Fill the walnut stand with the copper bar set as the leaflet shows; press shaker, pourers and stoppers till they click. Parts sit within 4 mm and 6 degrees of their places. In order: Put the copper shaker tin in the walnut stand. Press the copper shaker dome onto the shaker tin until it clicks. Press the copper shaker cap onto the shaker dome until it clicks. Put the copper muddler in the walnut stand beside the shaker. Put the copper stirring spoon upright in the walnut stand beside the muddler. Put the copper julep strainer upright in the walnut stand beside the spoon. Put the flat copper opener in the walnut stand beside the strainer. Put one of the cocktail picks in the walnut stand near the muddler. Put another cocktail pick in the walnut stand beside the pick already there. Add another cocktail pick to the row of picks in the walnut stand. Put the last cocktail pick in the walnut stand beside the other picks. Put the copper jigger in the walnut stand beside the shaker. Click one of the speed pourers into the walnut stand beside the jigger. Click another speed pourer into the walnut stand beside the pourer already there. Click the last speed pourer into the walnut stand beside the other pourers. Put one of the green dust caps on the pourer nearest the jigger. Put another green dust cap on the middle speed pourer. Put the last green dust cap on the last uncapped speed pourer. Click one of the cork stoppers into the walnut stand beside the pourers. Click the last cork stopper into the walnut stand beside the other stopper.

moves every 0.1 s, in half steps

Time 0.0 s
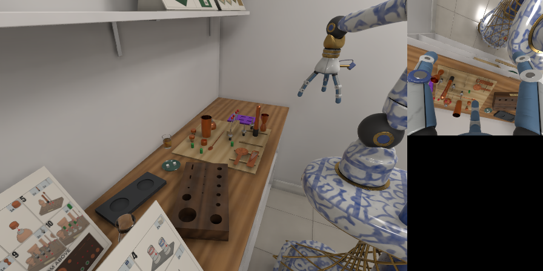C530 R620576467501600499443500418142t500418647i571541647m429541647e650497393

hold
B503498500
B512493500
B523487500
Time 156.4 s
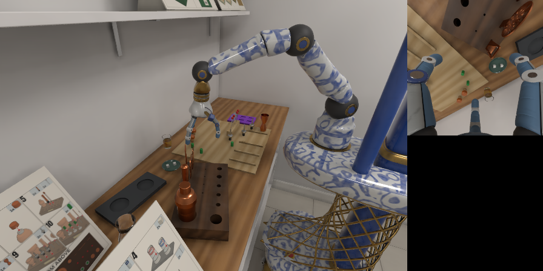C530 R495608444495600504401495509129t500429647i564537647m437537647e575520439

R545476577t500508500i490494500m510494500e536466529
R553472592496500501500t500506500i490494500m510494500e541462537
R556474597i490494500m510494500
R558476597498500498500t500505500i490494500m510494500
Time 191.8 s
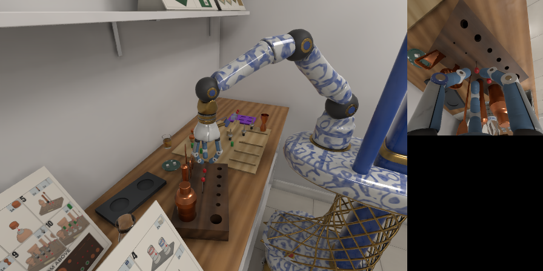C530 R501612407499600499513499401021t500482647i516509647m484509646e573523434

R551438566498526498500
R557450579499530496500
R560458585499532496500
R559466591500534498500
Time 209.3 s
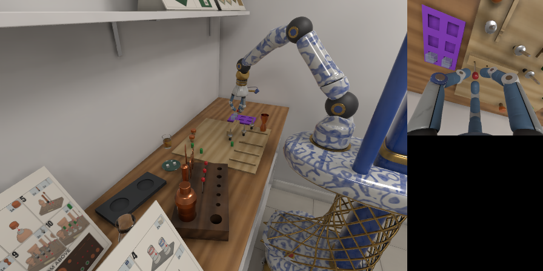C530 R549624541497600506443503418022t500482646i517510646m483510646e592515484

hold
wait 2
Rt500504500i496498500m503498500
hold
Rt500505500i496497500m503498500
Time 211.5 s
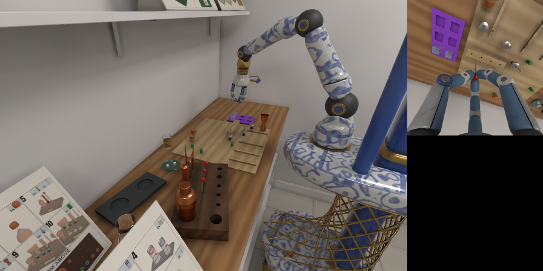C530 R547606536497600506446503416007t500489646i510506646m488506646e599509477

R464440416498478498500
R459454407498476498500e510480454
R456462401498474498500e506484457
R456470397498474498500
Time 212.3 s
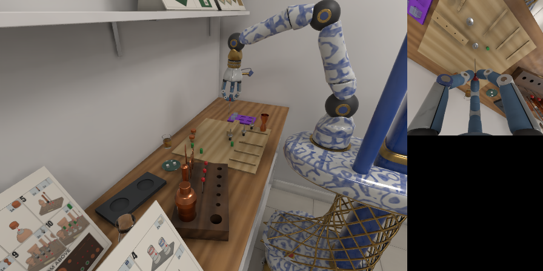C530 R530590495497600503480502402007t500489646i510506646m488506646e602502461

R453490395498474498500
R455494395498474498500
R456496397498472498500
R453498395498472498500
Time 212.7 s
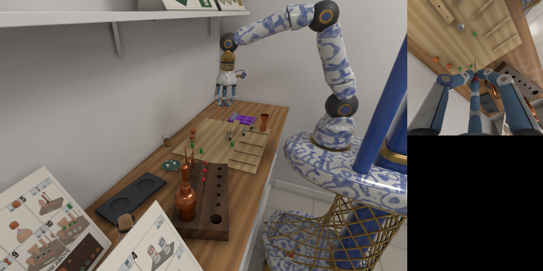C530 R520589473498600502500502400007t500490646i510506646m488506646e599503457

R453502395498472498500
R453508395498472500500
R456512397498474500500
R456518397498474498500
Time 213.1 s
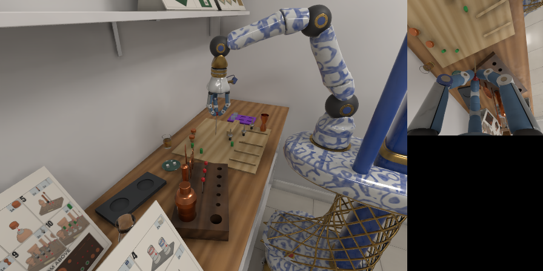C530 R511590451499600501520501402007t500490646i510506646m488506646e591507452

R456524399498474498500e451532466
R459536403498474500500
R462548410500476500500
R471558433500482500500
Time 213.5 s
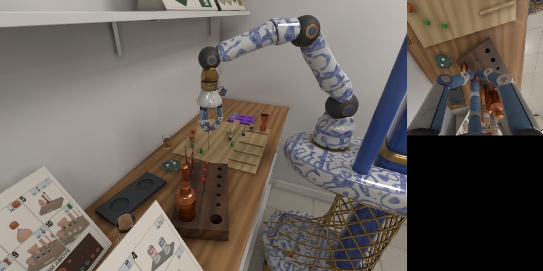C530 R502597431500600501538500407007t500490646i510506646m488506646e580515445

R480560458498490500500
R491548481498496502500
R497532494
R500514500
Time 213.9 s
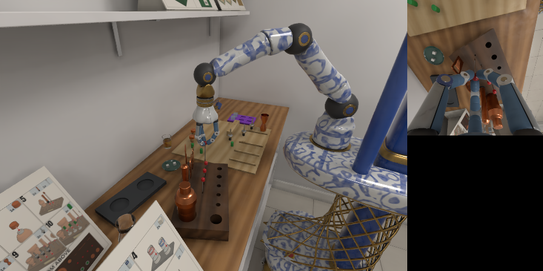C530 R499608425500600500542500409007t500490646i510506646m488506646e575519443

hold
R500500502
hold
hold
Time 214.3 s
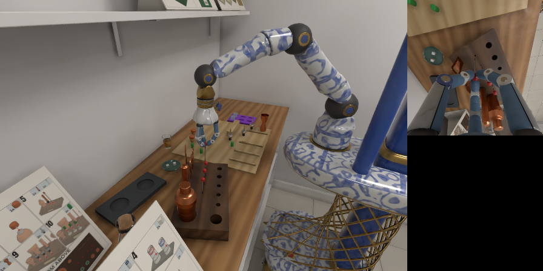C530 R499608425500600500542500409007t500490646i510506646m488506646e575519443

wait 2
R503504504498498500500
R505508505
R505512507496500501500
R503516506
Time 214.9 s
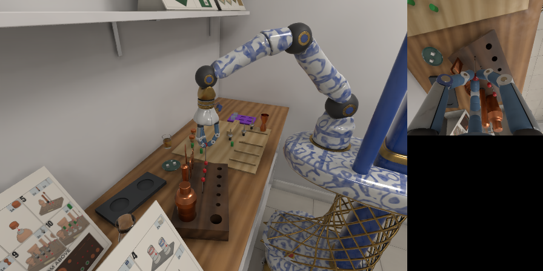C530 R500610426500600498543499410007t500490646i510506646m488506646e575519444

R501518504
R500518500
R500516500
R500512500
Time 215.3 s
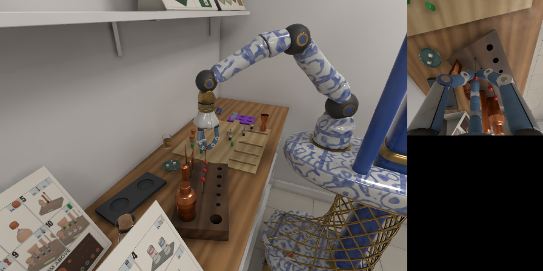C530 R500614426500600498543498410007t500490646i510506646m488506646e574520445

hold
R500502500
hold
hold
R500510500
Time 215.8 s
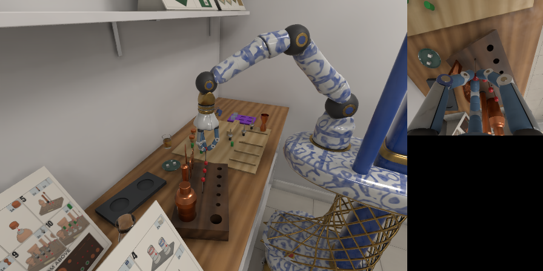C530 R500615426500600498543498410007t500490646i510506646m488506646e574520445

R500520500
R500530500
R500532500
R500530500
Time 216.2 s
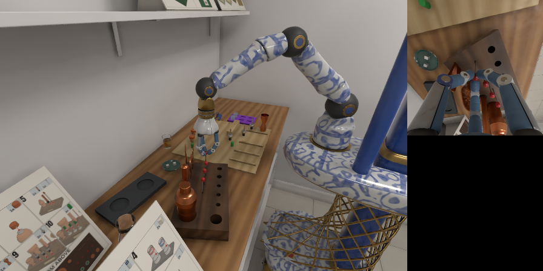C530 R500620426500600498543498410007t500490646i510506646m488506646e572522445

R500526500
hold
R500504500
hold
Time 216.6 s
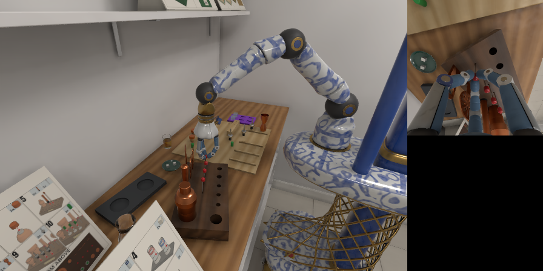C530 R500624426500600498543498410007t500490646i510506646m488506646e571523445

hold
Rt500505497i493496496m508496496
Rt500502499i498498499m503499499
Rt500499500i501500500m499500500
Rt500499500i501501500m499501500
Rt500498500i501501500m498501500
Rt500498500i502501500m498501500
Rt500496500i503502500m497502500
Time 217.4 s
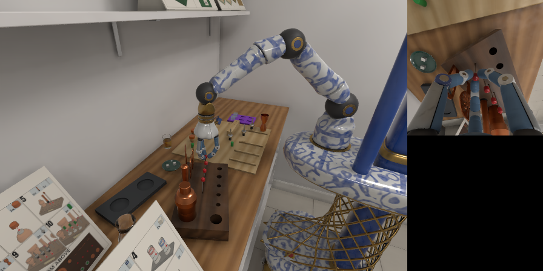C530 R500624426500600498543498410012t500487646i512507647m486508646e571523445

Rt500496500
Rm499501500
Rt500498500i501501500
hold
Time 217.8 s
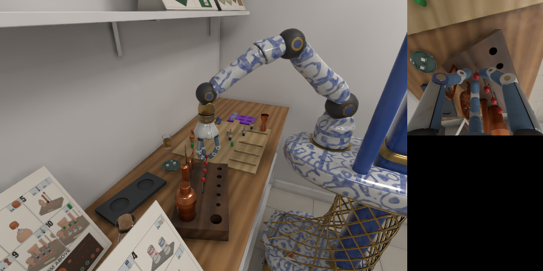C530 R500624426500600498543498410019t500483646i515508647m484509646e571523445

hold
R502484502t500494500i505503500m496503500
R503466504t500489500i510506500m491505500
R506444517500506500500t500484500i514508500m486508500
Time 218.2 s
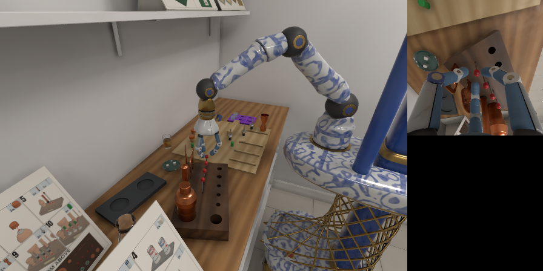C530 R500619427499600498542498409033t500475646i521512647m479512646e572522445

R513428535500512498500t500486500i513508500m487507500
R524428559500520500500i509505500m491505500
R533438580500528500500
R543452593500534498500
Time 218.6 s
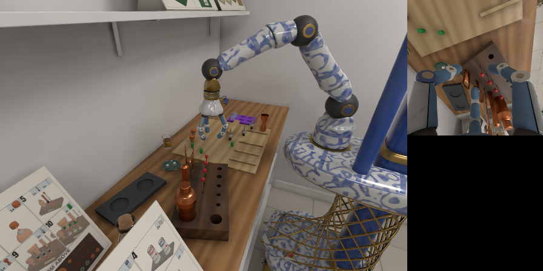C530 R506605440499600498526498404057t500463646i532518647m468518646e581514449

R546462599500536498500
R550470598502536498500
R554474598502536498500
R558478597500536498500
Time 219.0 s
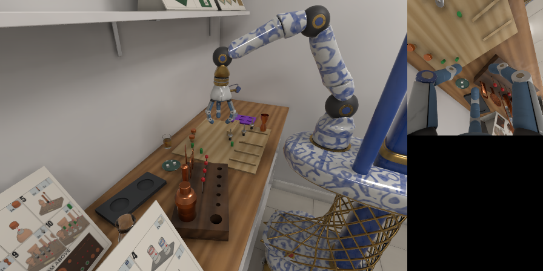C530 R516599461499600498500498400058t500463646i532518647m468518646e592507455

R560482597500538498500
R563488594502538498500
R565490592502538498500
R568492588502538498500
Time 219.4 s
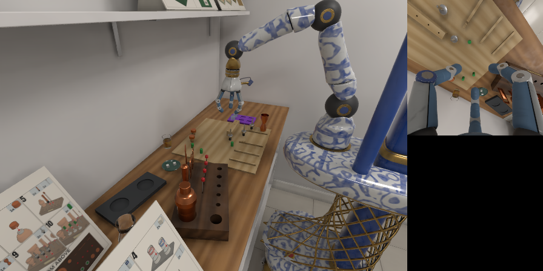C530 R530596481498600499472498404058t500463646i532518647m468518646e601503458

R572494587502538498500
R574498585502538498500
R578502582500538498500
R581504580500538498500
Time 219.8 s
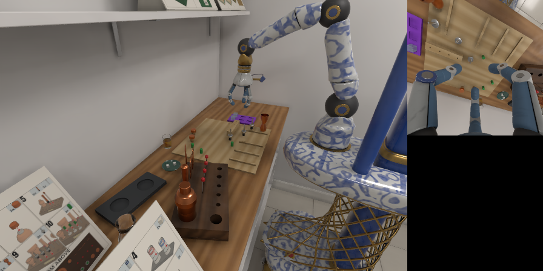C530 R546596498499600499447498415058t500463646i532518647m468518646e609500460

R583506578502538500500
R587512573502538498500
R588516571502538498500
R588522569500538498500
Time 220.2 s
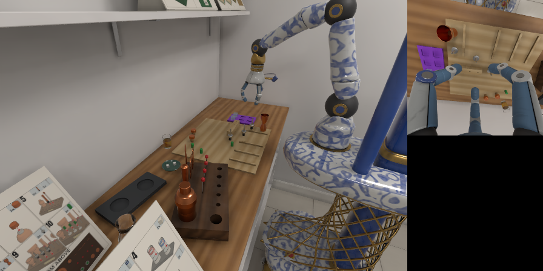C530 R564599514499600500425499433058t500463646i532518647m468518646e615499462

R590528565500536498500
R589538559502534498500e498502514
R582548551502532498500
R560556538502524498500
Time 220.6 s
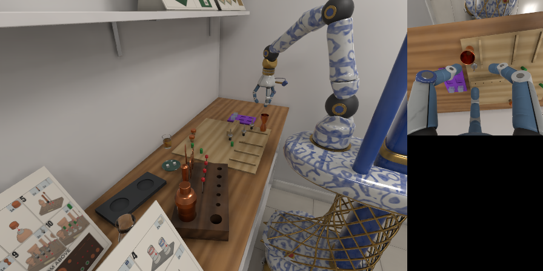C530 R581608526500600499412499453058t500463646i532518647m468518646e615499466

R540558525502514500500
R520548511502506500500
R506532503
R500514500
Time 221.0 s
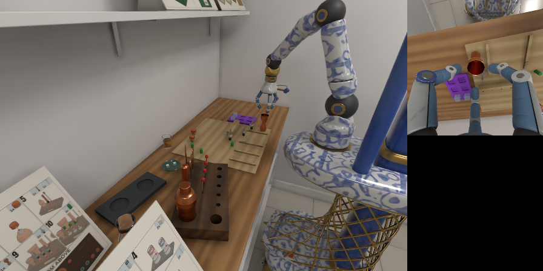C530 R585617528500600500410500457058t500463646i532518647m468518646e612501471

R500504500
R500500500500500500500
hold
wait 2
R498508498
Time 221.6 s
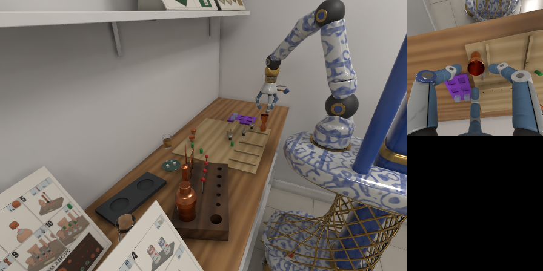C530 R585617528500600500410500457058t500463646i532518647m468518646e611502471

R497516496
R498524498
R498530498
R498534500
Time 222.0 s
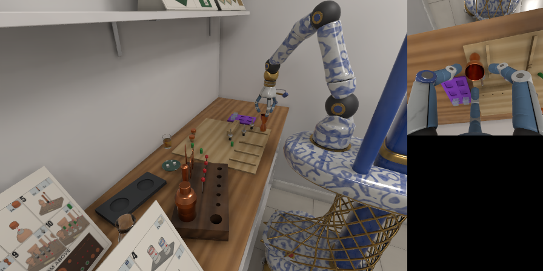C530 R584623527500600500410500457058t500463646i532518647m468518646e609503473

R500532500
R500526500
R500520500
hold
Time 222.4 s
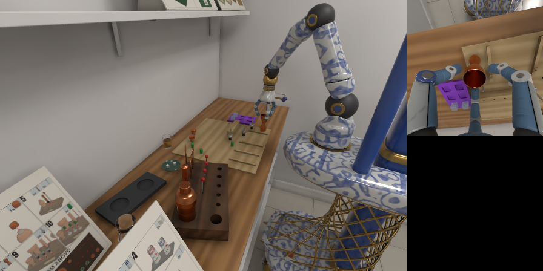C530 R585628527500600500410500457058t500463646i532518647m468518646e606505476

R500504500
R500500500
hold
Rt500502500i497499500m502499500
Rt500504500i495497500m504498500
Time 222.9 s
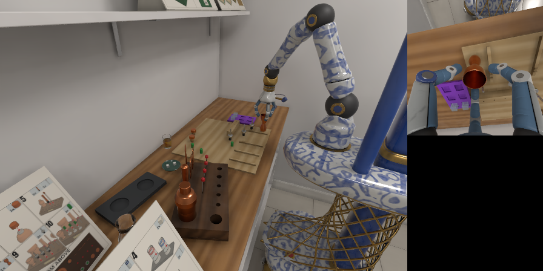C530 R585628527500600500410500457056t500464646i531518647m469518646e606505476

Rt500504500
Rt500504500i496497500m504498500
Rt500504500i496497500m504498500
Rt500504500i495498500m504498500
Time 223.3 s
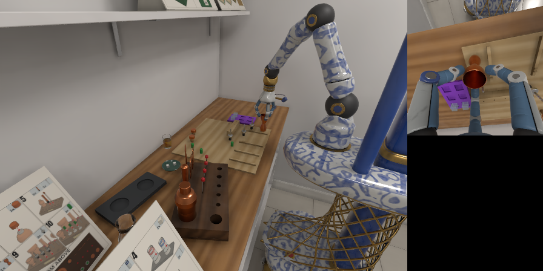C530 R584628527500600500410500457044t500470646i526514647m474515646e606505476

Rt500504500i495498500m504498500
Rt500504500i495498500m504498500
Rt500499500i499499500m500499500
Rt500504499i494496498m505497498
Rt500508497i489493495m511494496
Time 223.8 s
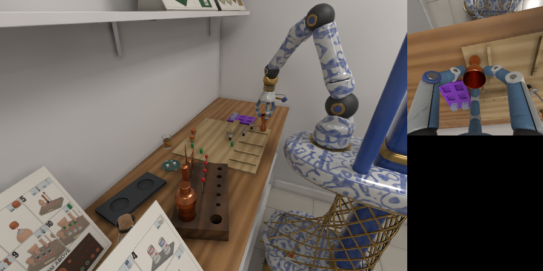C530 R584628527500600500410500457039t500471647i523513647m476514646e606505476

Rt500512496i486492493m514492494
hold
hold
R500484500
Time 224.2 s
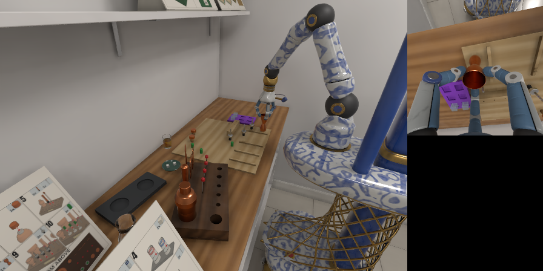C530 R585628527500600500410500457037t500472646i521512646m476513646e606505476

R497466496i488493495
R488440484500502500500
R476422469500506500500
R461420449500508500500
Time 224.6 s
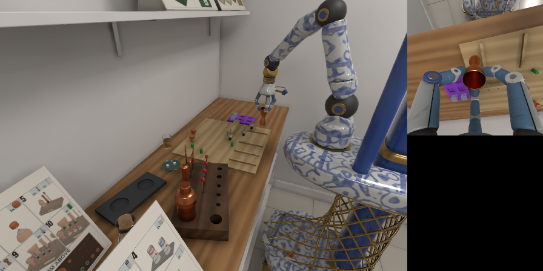C530 R581615523500600501408500460037t500472646i522513646m476513646e612501469

R449430434498510500500
R439442423498512500500
R436452418498512500500
R436460414498512500500
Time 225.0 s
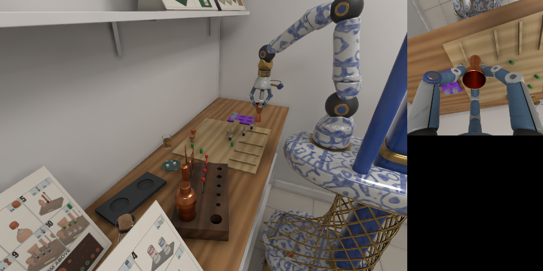C530 R569603507500600501405500467037t500472646i522513646m476513646e618498459

R435466410498514500500
R435472408498514500500
R437476408498514500500
R439478405498514500500
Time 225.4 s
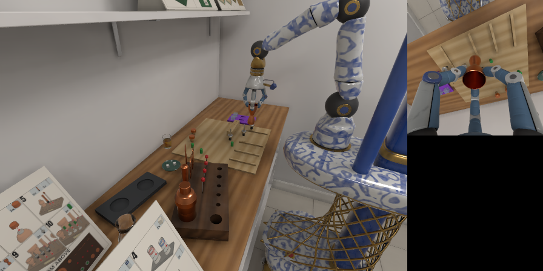C530 R555597488500600501403500478037t500472646i522513646m476513646e620497454

R440480403498514500500
R440484401498514500500
R442486401498514500500
R446488400498514500500
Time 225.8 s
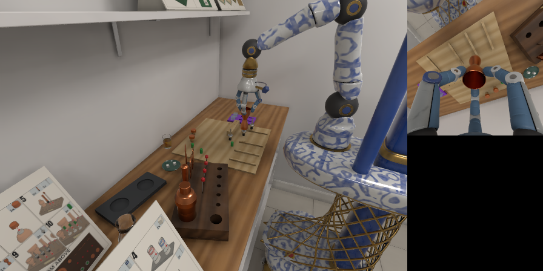C530 R545594470501600501401501487037t500472646i522513646m476513646e616497452

R448490398498514500500
R450492398498512502500
R450494398498512502500
R454496397498514500500
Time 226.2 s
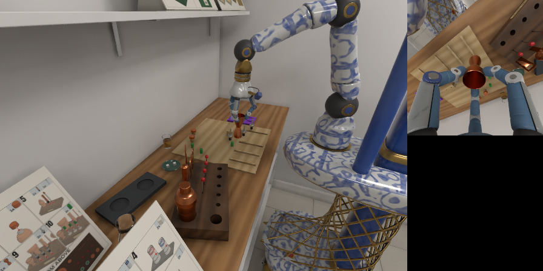C530 R533592446501600501400501498037t500472646i522513646m476513646e609499449

R453498395498514500500
R455500393498514500500
R459502395498514502500e457520463
R461504394498514502500
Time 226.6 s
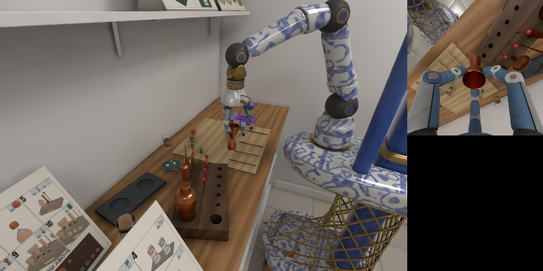C530 R524593424501600501400501508037t500472646i522513646m476513646e599503442

R463506392498514502500
R465508392498514500500
R467510391498514500500i489492495
R469514393498514500500
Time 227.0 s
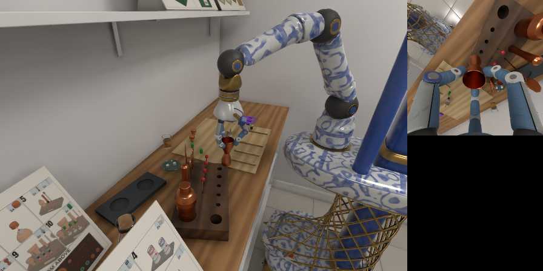C530 R517595400501600501402501519037t500472646i522512646m476513646e589510433

R469516393498514502500
R472522395498512502500
R474526395498512502500
R476536396498512502500
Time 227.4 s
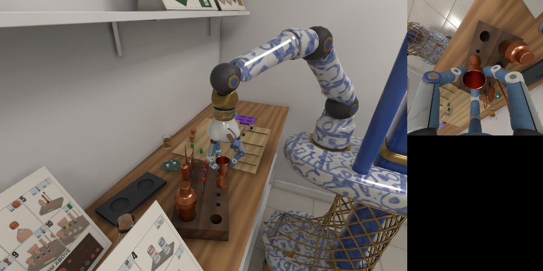C530 R511599378501600501404501528037t500472646i522512646m477513646e580520421

R479544404498512500500
R484554425498510500500
R490556453
R495546476498502502500
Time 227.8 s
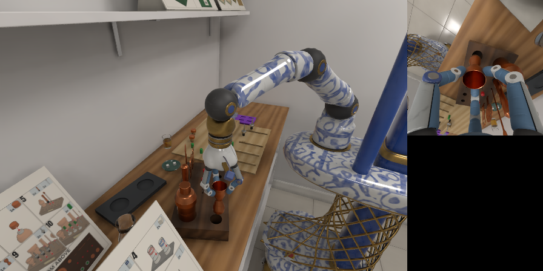C530 R508611364501600501406501534037t500472646i522512646m477513646e574534410

R497530492
R500514500
R500504502
hold
hold
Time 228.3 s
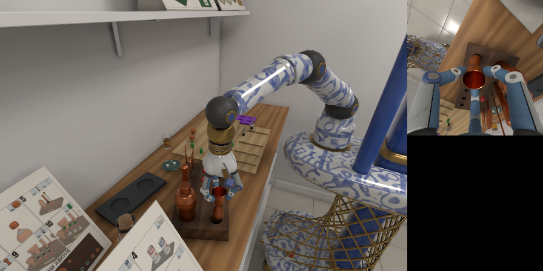C530 R508614363501600500406500534037t500472646i522512646m477513646e573535409

Rt500511496i489493495m512492495
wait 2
R496504501
R492508501502500498500
R490512501
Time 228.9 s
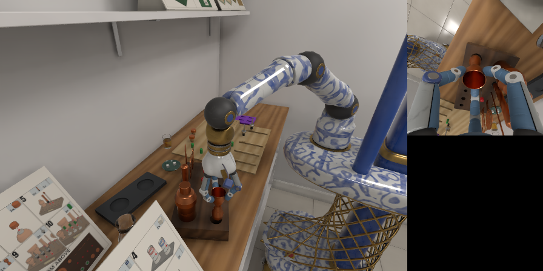C530 R507614363501600501406501534037t500472646i522512646m476513646e572536409

R492514503502500498500
R498516502
R500516500
R500514500
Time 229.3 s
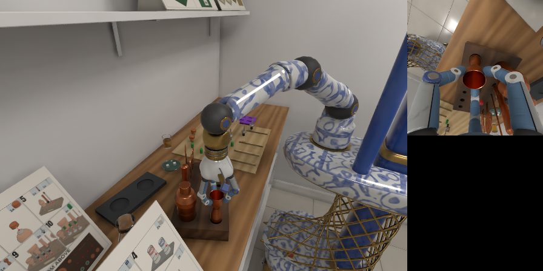C530 R507618364502600502406502534037t500472646i522512646m476513646e571539408

R500510500
hold
hold
R500500500
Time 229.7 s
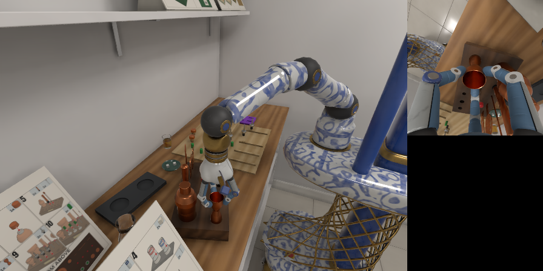C530 R506619364502600501406502534037t500472646i522512646m476513646e571539408

hold
hold
R500508500
R500520500
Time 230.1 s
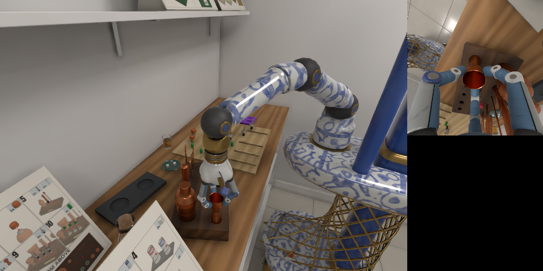C530 R506621364502600502406502534037t500472646i522512646m476513646e571540408

R500530500
R500532500
R500530502
R500524500
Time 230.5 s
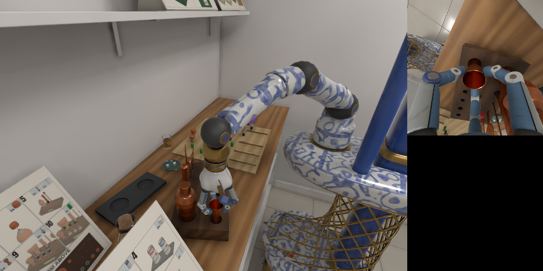C530 R506627364502600502406502534037t500472646i522512646m476513646e570542408

R500514500
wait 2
Rt500506498i494497498m506495498
Rt500501500i499500500m501500500
Rt500499500i501500500m499500500
Rt500498500i501501500m499501500
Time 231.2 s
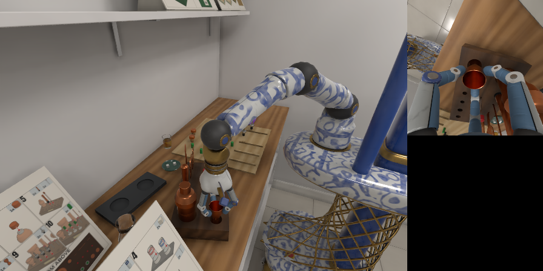C530 R506628364502600502406502534040t500471647i523513646m475514646e569543407

Rt500498500i502501500m498501500
Rt500498500i502501500m498501500
Rt500494500i508504500m494503500
Rt500495500i507504500m495503500
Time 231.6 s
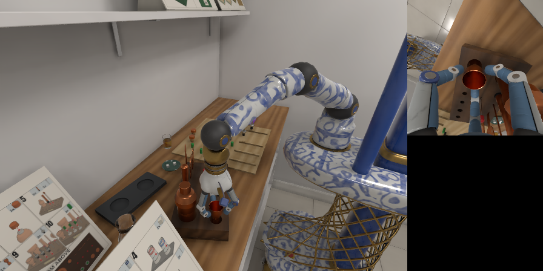C530 R506629364502600502406502534049t500466647i528515647m472516646e569543408

hold
hold
Ri501501500m499501500
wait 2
R500486502t500506500i495497500m505497500
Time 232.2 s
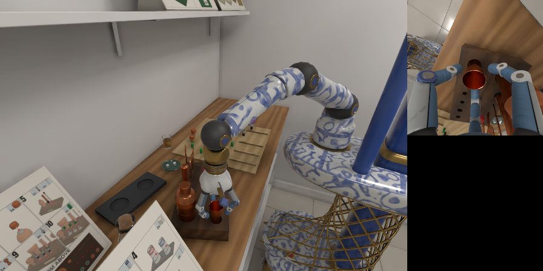C530 R506628364502600501406502534056t500464647i531518647m469518646e569543408

R503468504t500511500i490495500m510494500
R508444515t500512500i490494500m510494500
R514430532500502500500t500512500i489494500m510494500
R522430560t500503499i497498499m503498499
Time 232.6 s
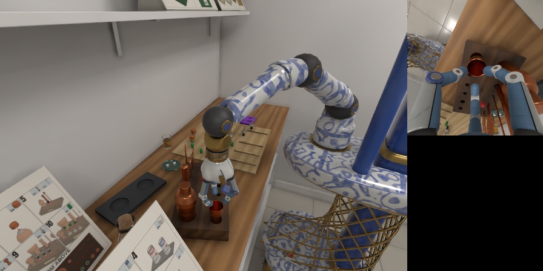C530 R508618367502600501406501534032t500477647i521512647m479512647e572535411

R529440583500504500500t500506498i492496497m508496497
R535452596502504500500t500502500i497498500m503498500
R538460602502506500500t500502500i497498500m502499500
R540468604t500504499i495497498m505497498
